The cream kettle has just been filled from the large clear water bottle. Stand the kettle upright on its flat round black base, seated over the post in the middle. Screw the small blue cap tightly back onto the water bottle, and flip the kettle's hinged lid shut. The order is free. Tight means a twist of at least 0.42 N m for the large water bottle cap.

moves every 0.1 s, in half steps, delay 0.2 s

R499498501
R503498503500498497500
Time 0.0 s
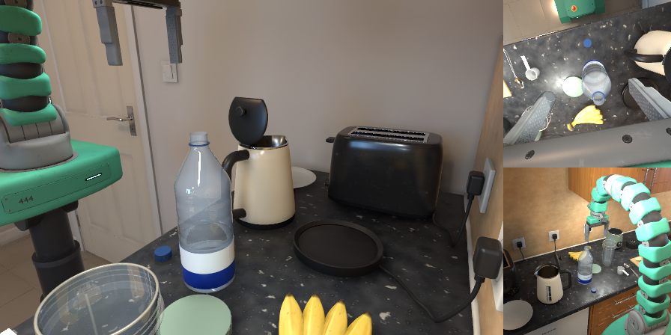C519 R458497379501600500552500585110e411416414

R507500507500494497491
R513506516501486493500
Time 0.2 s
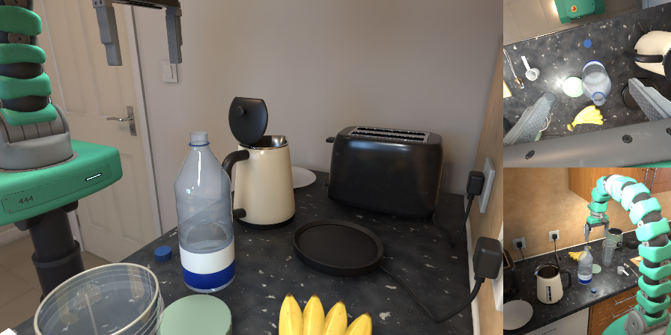C519 R458497379501600500552500585110e411416414

R521512524501476487493
R523512528501472487500
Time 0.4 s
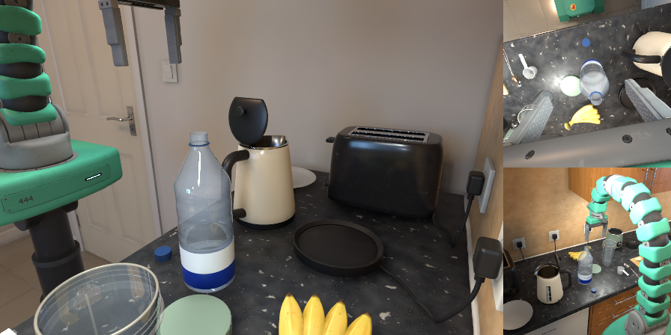C519 R459498380502600500549499587101e411416414

R525512531503470486492
R530514533503470483500
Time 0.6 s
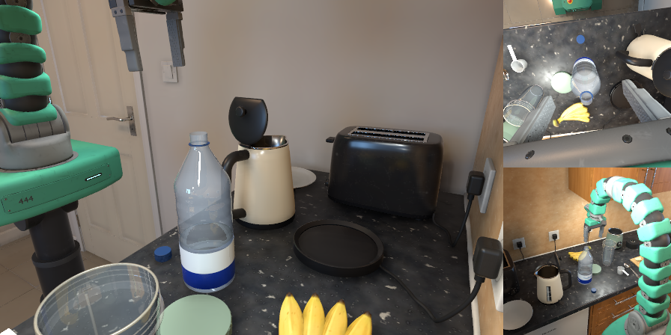C519 R462500383507600501540496592094e410416414

R528512534503470483493
R528512534501468484500
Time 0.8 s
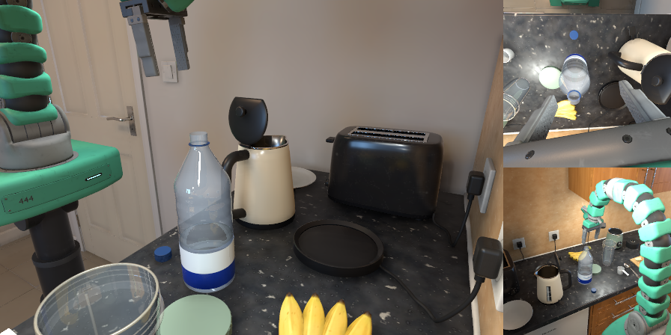C519 R464501386511599502531494595086e409416414

R527514533503468483492
R528512531501470482500
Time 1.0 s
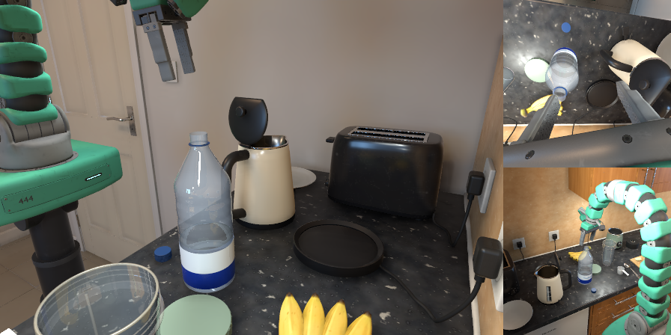C519 R468503389517598505520492598079e408417413

R527510533503470483493
R528512534503468483500
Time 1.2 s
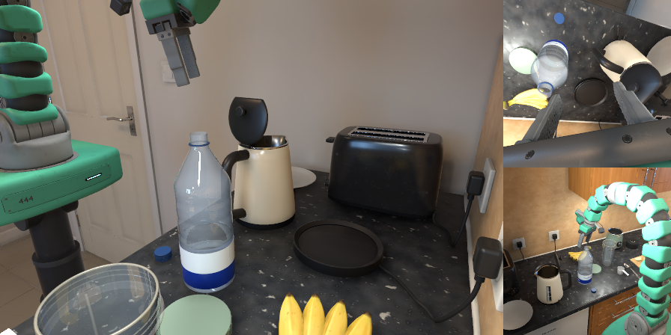C519 R472505394523597509504490599071e407418412

R527514533503470483494
R527514535503470483500
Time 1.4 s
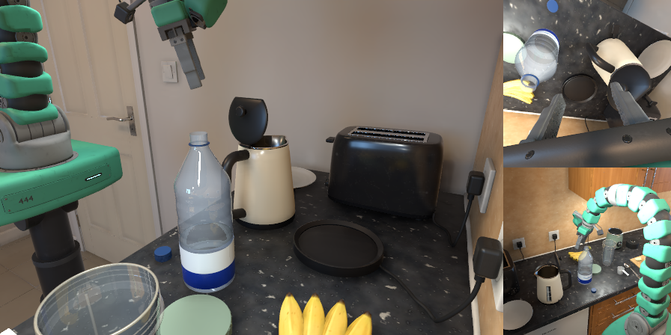C519 R475507397528595513491490599064e406419410

R527514535503470483494
R530514535503470483500
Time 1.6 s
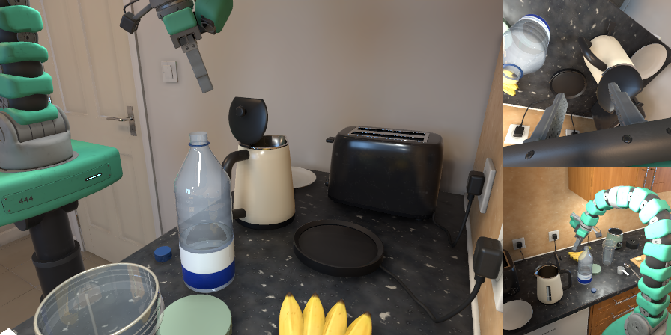C519 R478509401531593517479490597058e406421407

R531516537501470484500
R532520538501472484500
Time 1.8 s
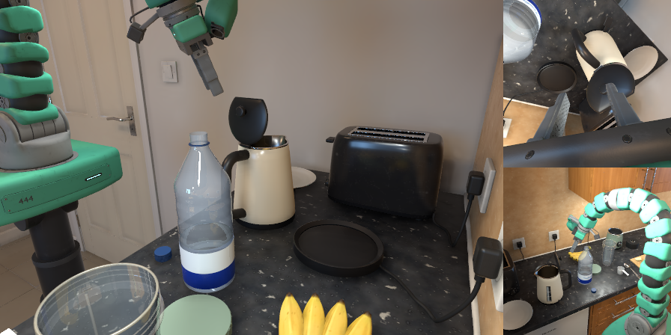C519 R482511405535591522467490594052e406424404

R538526541503472486500
R541530544503474486500
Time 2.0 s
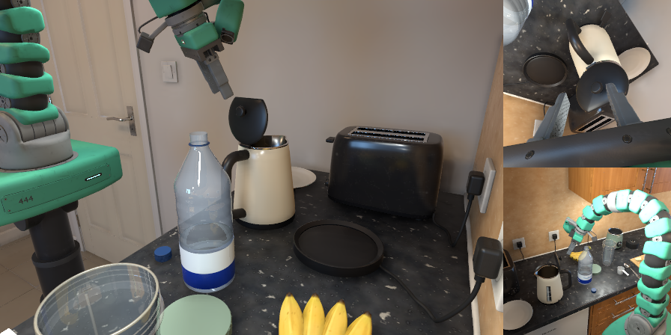C519 R485513409537589526455492589052e408426402

R544530547503478489497
R542524545501482490497
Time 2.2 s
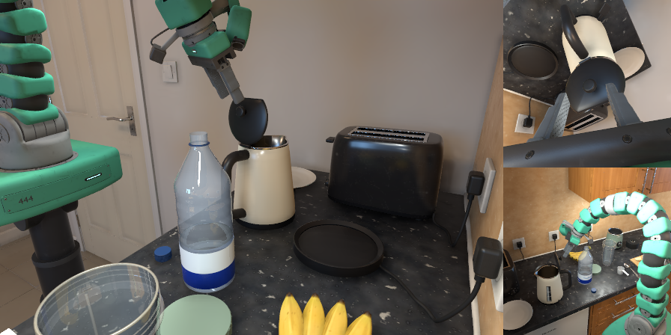C519 R490516414538587531446494584052e411430400

R544516544501484490500
R527514527501486490500
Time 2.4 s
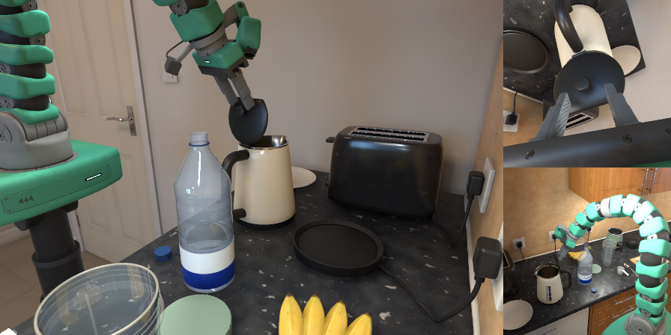C519 R495520419539585535439495579049e416434399

R497518500501490493500
R472522474501492496500
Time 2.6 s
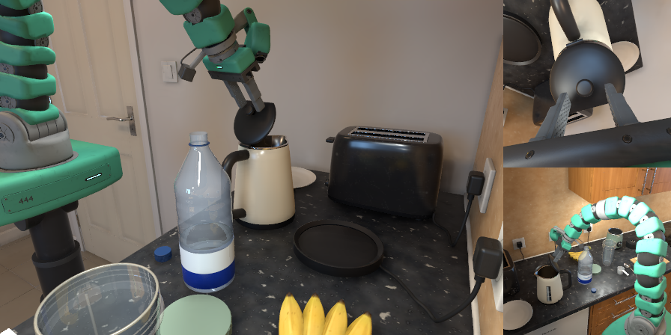C519 R499522424539584538434497575049e420437399

R456526459501492496500
R455532455
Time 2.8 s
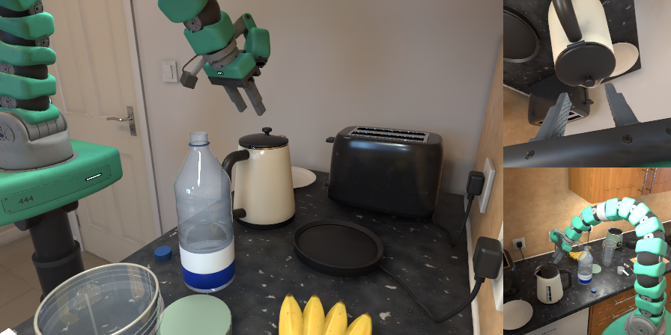C519 R498524423540583539431499572049e420439397

R461540460501498499500
R472538474
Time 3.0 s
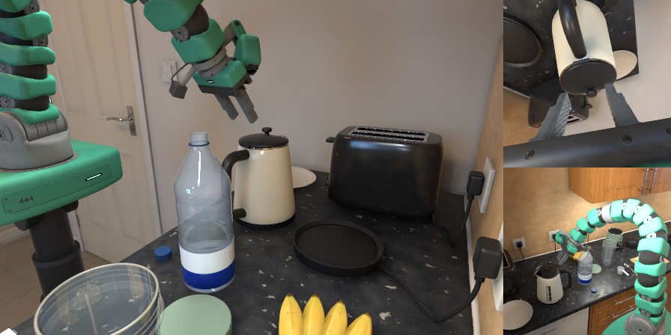C519 R494527419540582541429500571049e416442392

R483526483
R492512491
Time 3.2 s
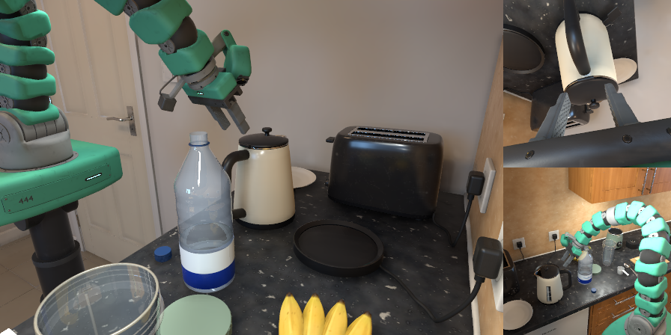C519 R489533414540581542429500570049e413446387

R496504496
hold
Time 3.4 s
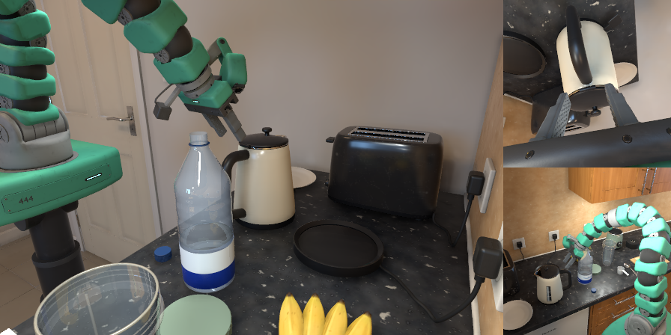C519 R488535412540581542429500570049e411448384

hold
hold
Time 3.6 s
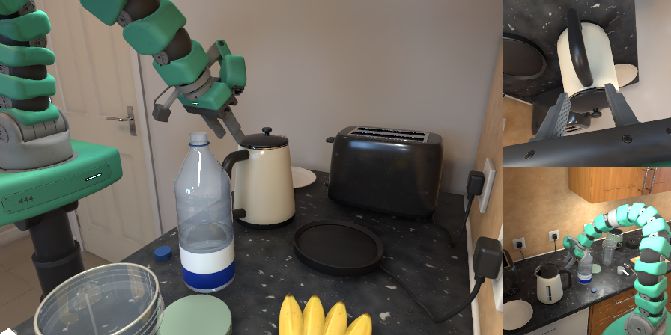C519 R487536412540582542429500570049e411448384

hold
hold
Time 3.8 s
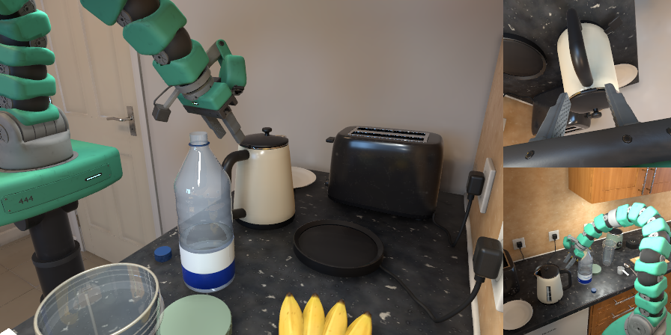C519 R487536412540582541429500570049e411448384

R499494501
hold
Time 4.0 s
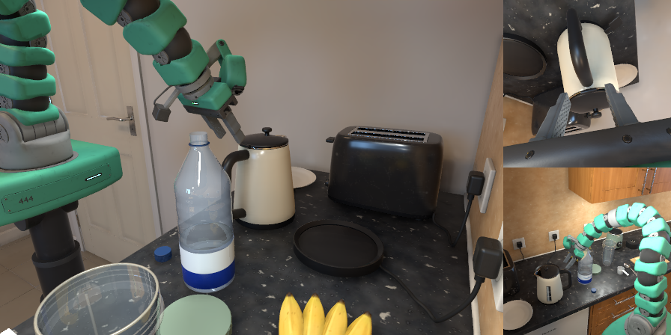C519 R487536412540582541429500570049e411448384

hold
hold
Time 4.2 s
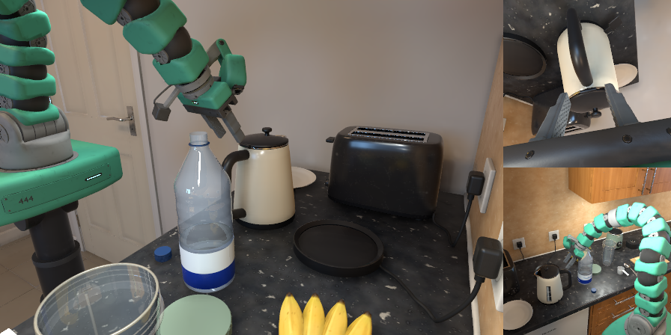C519 R487535412540582541429500570049e411448384

R501506501
R503518506
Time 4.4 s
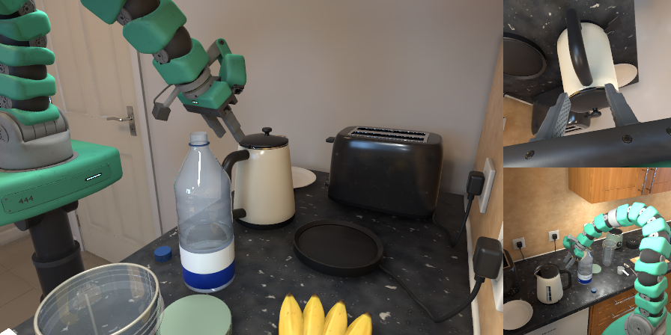C519 R487535412540582541429500570049e411448384

R506534509
R507548510
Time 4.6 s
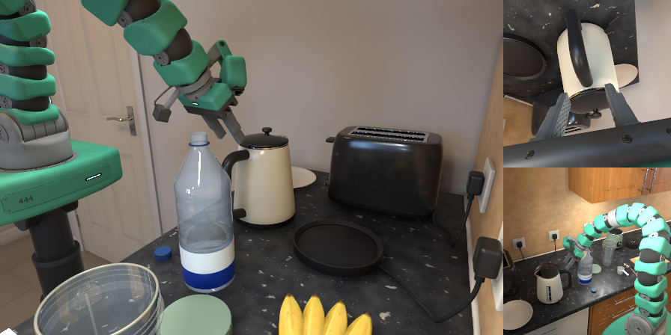C519 R487536412540582541429500570049e412448384

R510558510
R510560513
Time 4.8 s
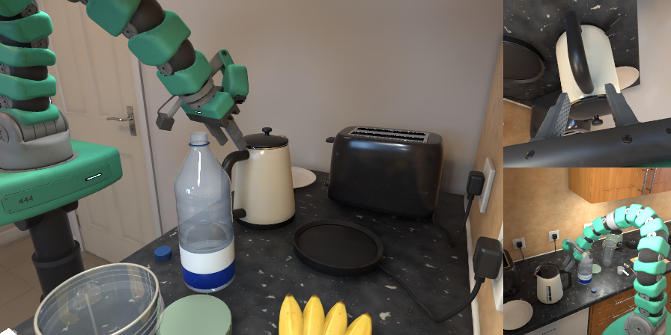C519 R488542413540582542429499570049e414451384

R508556514
R508548514
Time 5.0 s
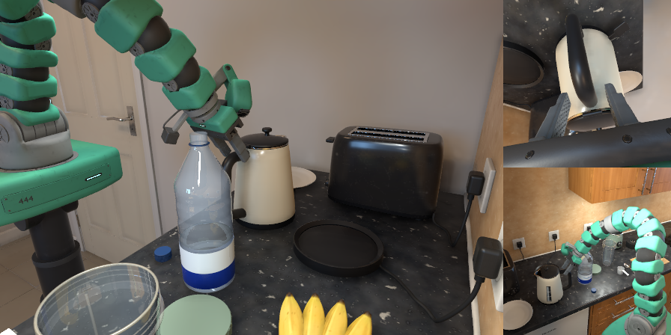C519 R490549414540582541429499570049e417455383

R507536510499500499500
R503526508
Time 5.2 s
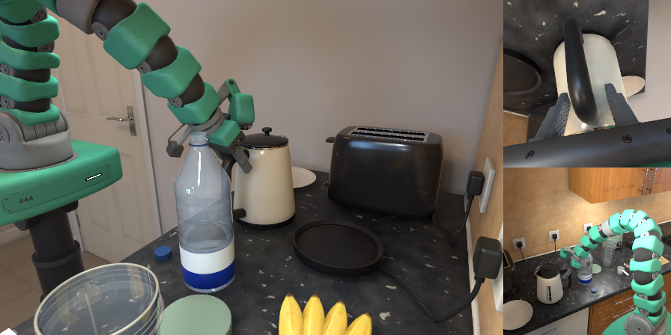C519 R491555416540582542429499570049e420460382

R501516507
R501508504
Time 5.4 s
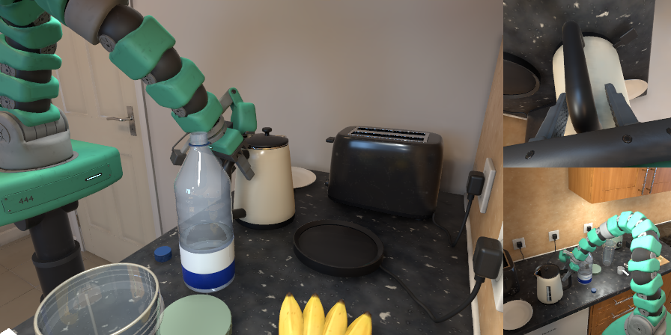C519 R492559417540582541428500570049e422463382

R501502501
R500498500500500500460
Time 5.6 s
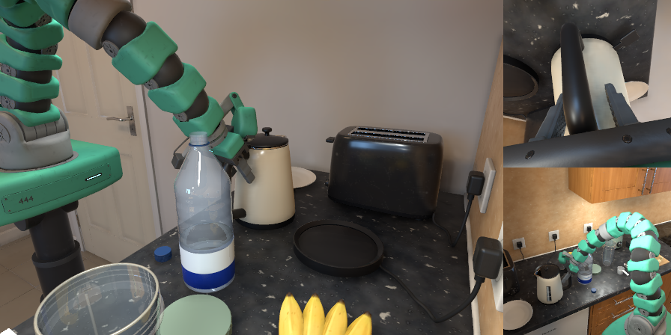C519 R492561417540582541428500570049e423465382

R500498500500500500460
R500498500500500500460
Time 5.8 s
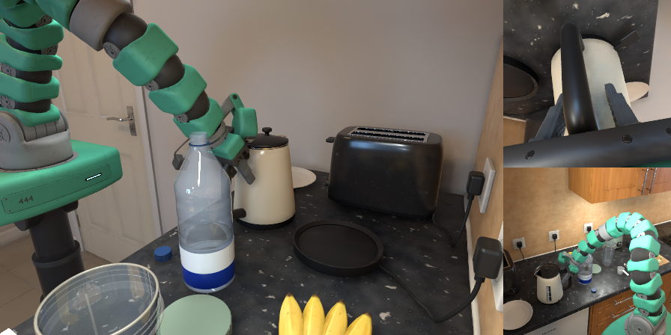C519 R493561417540582541429500570049e424465382

R499498501500500500465
hold
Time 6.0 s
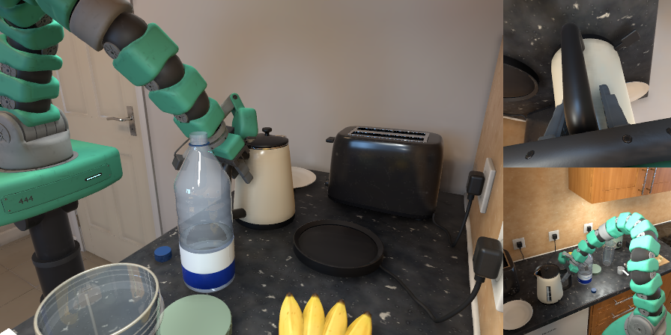C519 R493561417540582541429500570024e424466382

hold
hold
